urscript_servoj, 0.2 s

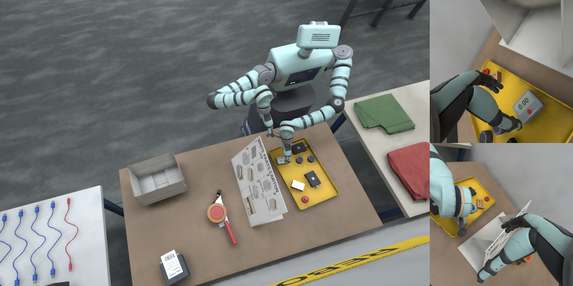R joints 33 84 17 131 142 -131 91, 352 -324 352, -18 -2 -98, 98 12 -18, 81, tips 13 -10 103, 18 89 104, 4 90 105. L joints 93 -6 -81 64 81 -101 115, 450 -195 105, -7 13 -99, -99 11 9, 66, tips 13 0 105, 17 -78 105, 3 -79 105. Torso joints 238. Base. Camera 898 -721 1480, -42 10 -90, 27 96 -2
servoj([0.5751, 1.4694, 0.2886, 2.2894, 2.4826, -2.2872, 1.5955]) # right
rq_move(0) # right
set_thumb([0.013, -0.010, 0.103]) # right
set_index([0.018, 0.089, 0.104]) # right
set_middle([0.004, 0.090, 0.105]) # right
servoj([1.6280, -0.1104, -1.4118, 1.1125, 1.4063, -1.7565, 2.0096]) # left
rq_move(46) # left
set_thumb([0.013, 0.000, 0.105]) # left
set_index([0.017, -0.078, 0.105]) # left
set_middle([0.003, -0.079, 0.105]) # left
set_torso([0.238])
set_base([0.000, 0.000, 0.0000])

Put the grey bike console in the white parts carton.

servoj([0.5794, 1.4717, 0.2848, 2.2888, 2.4834, -2.2853, 1.5959]) # right
servoj([1.6282, -0.1106, -1.4115, 1.1115, 1.4066, -1.7565, 2.0088]) # left
set_index([0.017, -0.079, 0.105]) # left
set_middle([0.003, -0.078, 0.105]) # left
set_base([0.000, 0.000, 0.0001])
